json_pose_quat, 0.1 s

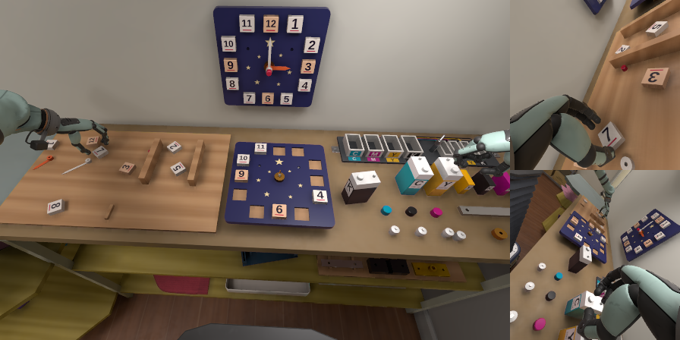R 467 -412 154, 0 0 -100, 41 91 0, 13, tips 14 22 91, 15 57 91, 5 37 62. L 604 486 38, 0 0 -100, -81 59 0, 38, tips 13 -14 104, 18 -64 105, 4 -65 105. Base. Head 3 44. Camera 150 4 541, 61 4 -79, 5 -100 -1
{"right": {"position": [0.467, -0.412, 0.154], "rotation": [0.002, 0.207, 0.978, 0.000], "gripper": 0.013, "thumb": [0.014, 0.022, 0.091], "index": [0.015, 0.057, 0.091], "middle": [0.005, 0.037, 0.062]}, "left": {"position": [0.604, 0.486, 0.038], "rotation": [0.001, 0.451, -0.892, 0.001], "gripper": 0.038, "thumb": [0.013, -0.014, 0.104], "index": [0.018, -0.064, 0.105], "middle": [0.004, -0.065, 0.105]}, "base": [0.000, 0.000, 0.000], "head": [0.049, 0.766]}

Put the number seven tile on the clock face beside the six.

{"right": {"rotation": [0.002, 0.207, 0.978, 0.001], "thumb": [0.015, 0.021, 0.091], "index": [0.015, 0.057, 0.092]}, "left": {"position": [0.605, 0.486, 0.025], "rotation": [0.000, 0.452, -0.892, 0.000]}, "head": [0.050, 0.765]}
